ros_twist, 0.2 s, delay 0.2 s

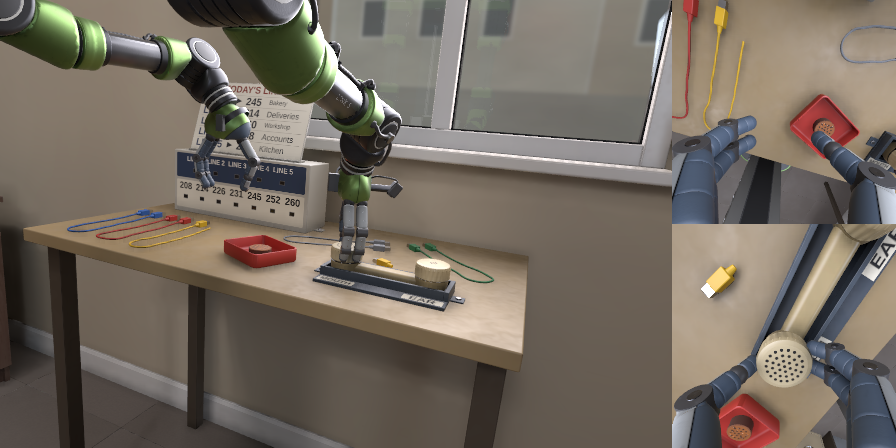R 500 -165 853, -1 1 -100, -79 -61 1, 49, tips 0 -34 145, 12 32 146, -12 32 147. L 488 116 938, 0 0 -100, 34 -94 0, 60, tips 0 39 145, 12 -38 147, -12 -38 147. Base. Camera -194 -509 1066, 86 46 -21, 49 -87 8

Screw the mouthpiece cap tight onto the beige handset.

right_twist: {linear: {x: 0.000, y: 0.000, z: 0.000}, angular: {x: 0.01, y: 0.02, z: -0.18}}
right_gripper: {position: 0.034}
right_thumb: {thumb_x: 0.000, thumb_y: 0.000, thumb_z: 0.000}
right_index: {index_x: 0.000, index_y: 0.000, index_z: 0.000}
right_middle: {middle_x: 0.000, middle_y: 0.000, middle_z: 0.000}
left_twist: {linear: {x: 0.000, y: 0.000, z: 0.000}, angular: {x: 0.00, y: 0.00, z: 0.00}}
left_gripper: {position: 0.060}
left_thumb: {thumb_x: 0.000, thumb_y: 0.000, thumb_z: 0.000}
left_index: {index_x: 0.000, index_y: 0.000, index_z: 0.000}
left_middle: {middle_x: 0.000, middle_y: 0.000, middle_z: 0.000}
cmd_vel: {linear: {x: 0.000, y: 0.000}, angular: {z: 0.00}}
